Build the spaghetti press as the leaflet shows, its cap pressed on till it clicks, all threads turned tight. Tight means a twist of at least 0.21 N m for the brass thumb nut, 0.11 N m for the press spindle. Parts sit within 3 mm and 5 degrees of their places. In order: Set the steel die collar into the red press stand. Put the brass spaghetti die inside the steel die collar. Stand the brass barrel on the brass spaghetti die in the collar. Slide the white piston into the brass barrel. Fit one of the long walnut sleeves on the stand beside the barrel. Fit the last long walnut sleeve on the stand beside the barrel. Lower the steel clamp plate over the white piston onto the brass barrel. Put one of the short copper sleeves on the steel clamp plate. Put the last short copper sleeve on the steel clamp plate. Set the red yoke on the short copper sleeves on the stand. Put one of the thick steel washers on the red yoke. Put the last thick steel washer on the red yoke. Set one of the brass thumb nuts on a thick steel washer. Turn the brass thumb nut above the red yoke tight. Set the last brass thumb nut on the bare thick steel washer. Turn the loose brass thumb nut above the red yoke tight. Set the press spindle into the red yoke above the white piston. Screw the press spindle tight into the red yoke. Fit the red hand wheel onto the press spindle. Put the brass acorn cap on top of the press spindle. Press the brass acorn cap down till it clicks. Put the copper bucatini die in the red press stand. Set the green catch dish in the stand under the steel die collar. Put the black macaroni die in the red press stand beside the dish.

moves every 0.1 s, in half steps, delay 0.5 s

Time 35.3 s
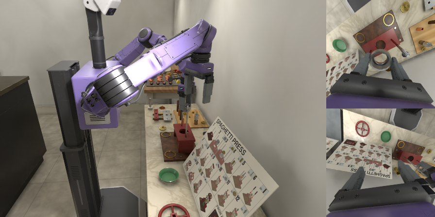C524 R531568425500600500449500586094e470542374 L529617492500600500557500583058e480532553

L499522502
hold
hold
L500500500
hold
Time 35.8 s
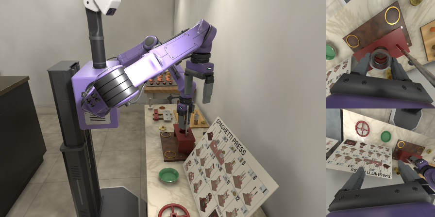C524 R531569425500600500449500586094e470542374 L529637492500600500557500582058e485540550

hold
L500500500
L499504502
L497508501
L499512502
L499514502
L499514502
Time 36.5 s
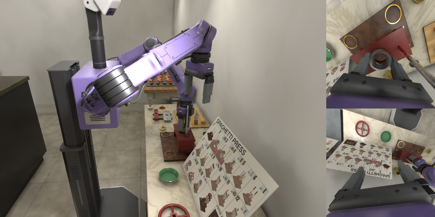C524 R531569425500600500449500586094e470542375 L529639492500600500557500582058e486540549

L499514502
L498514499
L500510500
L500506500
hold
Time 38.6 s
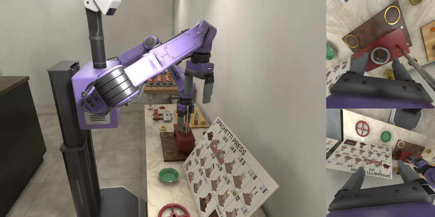C524 R531569425500600500449500586094e470542375 L529628493500600500557500582068e484537552

L480384532
L465414560500500500495
L449468586
L440516599499500502496
L439558601e464494595
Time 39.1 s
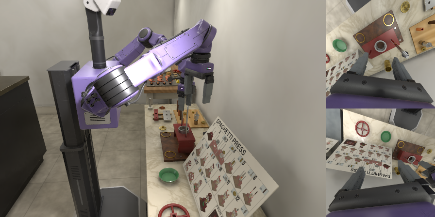C524 R531569425500600500449500586094e470542375 L529603493500600500557500582064e476527555

L441582598501500503495e472508591
L447596589502500501500e481516580
L450606580502500501496e488522568
L455612571e497526554
L460618564500500500496e505530545
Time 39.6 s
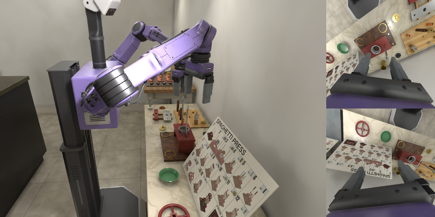C524 R530568425500600500449500586094e470542375 L520596508500600499556500583055e466521569

L462622561e510532537
L463624559500500500495e516534531
L463624559e519536526
L464622558500500500497e522538521
L467616553e525540516
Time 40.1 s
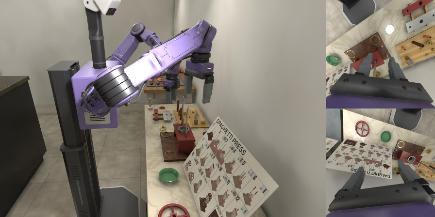C524 R531569425500600500449500586094e470542374 L510617524500600500556500583042e464525583

L472608544e530540509
L478594531e532536501
L486580522e533532492
L493564512e531528489
L496550507e525522487
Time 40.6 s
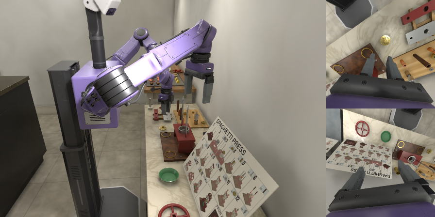C524 R531569425500600500449500586094e470542374 L503644536500600500556500583034e468532588

L499534502e518518490
L499520502
hold
hold
hold
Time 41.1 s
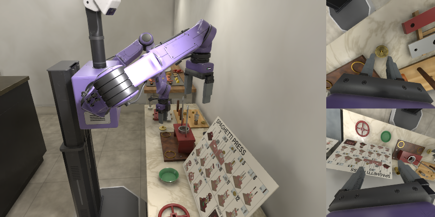C524 R531569425500600500449500586094e470542374 L501657540500600500556500583034e474539588

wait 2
L498512503
L499526506
L499536506
L501536503
L500528500
L500518500
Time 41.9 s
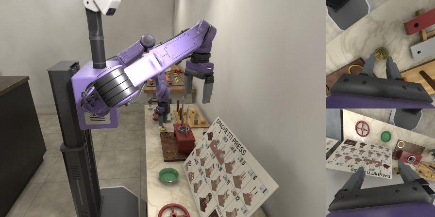C524 R531569425500600500449500586094e470542375 L501660540500600500556500583034e475540587

hold
hold
hold
L500500500500500500465
hold
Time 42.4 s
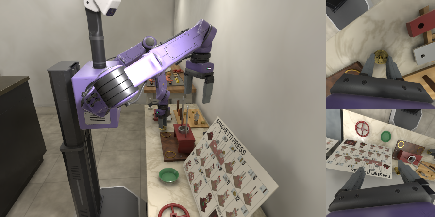C524 R531569425500600500449500586094e470542375 L500666540500600500556500583034e478543585

hold
hold
hold
hold
L500484500
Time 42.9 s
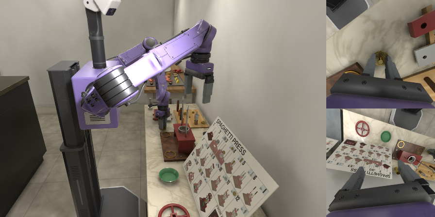C524 R531569425500600500449500586094e470542375 L500667540500600500556500583011e479544585

L500466500e482482514
L500436500e464466524
L498410499e449454529
L499386494e435444528
L497374486e431442523
L495372466502504501500e440446510
L495378445502510501500
L492394419502514501500
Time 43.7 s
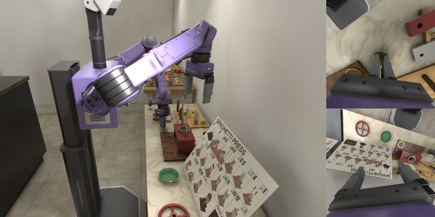C524 R531569425500600500449500586094e470542374 L501659540500600500556500583011e474539588

L492408400499518502500
L501422390499520502500
L516430385499522502500e528484437
L540434391498522499500
L562440397498522499500
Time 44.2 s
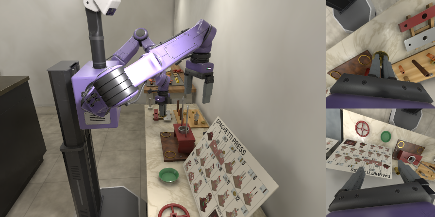C524 R531568425500600500449500586094e470542375 L500637535500600500558500581011e463528589

L583444408498520499500
L595450416497520501500
L605462419498522499500e557536432
L604482424498522499500
L592526435500518500500
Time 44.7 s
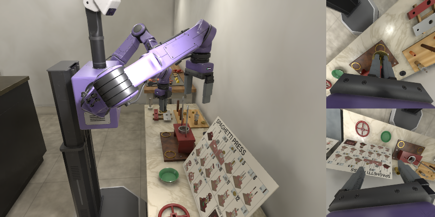C524 R531568425500600500449500586094e470542375 L502622514500600501569500572011e468525576

L574568450498512499500
L547600470
L523610486e539558472
L509596496e528546485
L501574503e521536492
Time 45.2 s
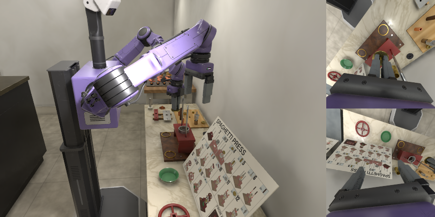C524 R531569425500600500449500586094e470542375 L523614496499600500580501561011e479531562

L499544502
L499522502
hold
hold
hold
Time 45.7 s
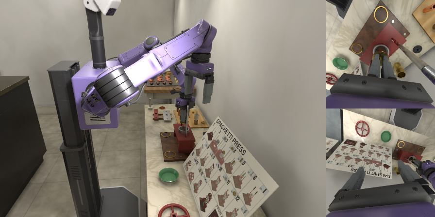C524 R531569425500600500449500586094e470542375 L529632492499600499581501558011e487542555

hold
hold
L500502500
L499506502
L499510502
L499512502
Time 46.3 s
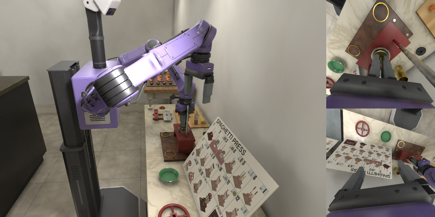C524 R531569425500600500449500586094e470542375 L529636492500600499581501558011e487543555

L500512500
L500512500
L500512500
L500514500
L500514500
L500514500
L500514500
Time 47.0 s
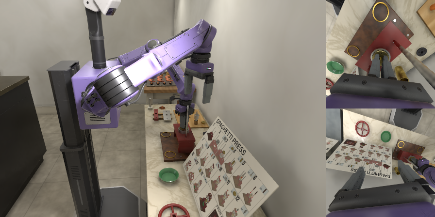C524 R531569425500600500449500586094e470542375 L529638493500600499581501558011e488544555

L499514502
L499510502
L499506502
hold
hold
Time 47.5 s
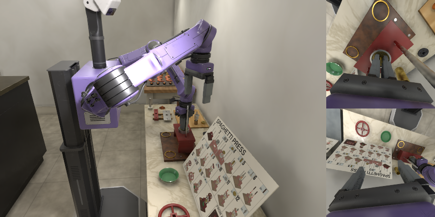C524 R531569425500600500449500586094e470542375 L529641492500600499581501558011e488545554

L500502500500500500510
L500502500500500500506
hold
L500500500500500500497
hold
hold
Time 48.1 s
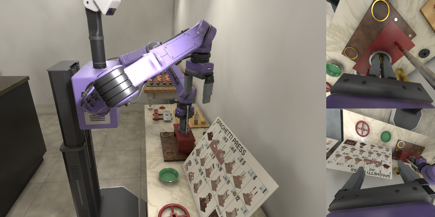C524 R531569425500600500449500586094e470542375 L529642493500600499581500558011e489546554

L498492499
L500478500
L503454502500500500503
L513426506498500499500e487474518
L533410511494498494509e484472530
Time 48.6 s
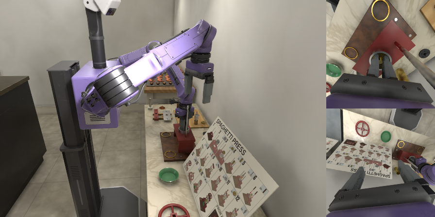C524 R531569425500600500449500586094e470542375 L529642493500600499581500558014e489546554

L558402520487496490500
L585410530482492484509
L605424535477490481500
L615454539476490478509
L619492539474490477500e514540542
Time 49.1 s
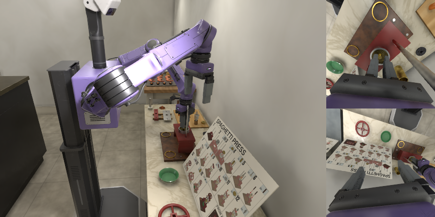C524 R531569425500600500449500586094e470542375 L532631493502600498581500559026e487542556

L618530538474490477509
L613562535474490477500
L601578511474490477510
L586584476474488477500
L564574436474488477506
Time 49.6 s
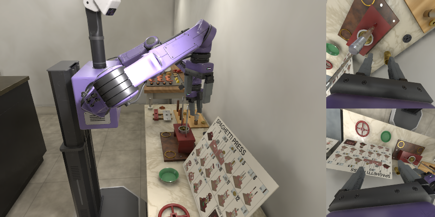C524 R531568425500600500449500586094e470542375 L550620499514598485578499563044e486542565

L542560406476490478500
L523546406481492481500e516538451
L511540429487496487500e513532461
L504534460
L502524482
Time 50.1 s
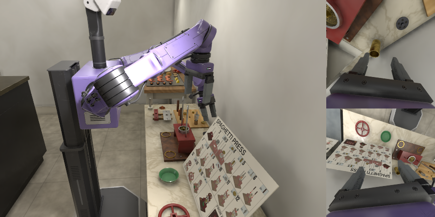C524 R531569425500600500449500586094e470542374 L569633500529591470573500569069e491556566

hold
hold
hold
hold
L498500499
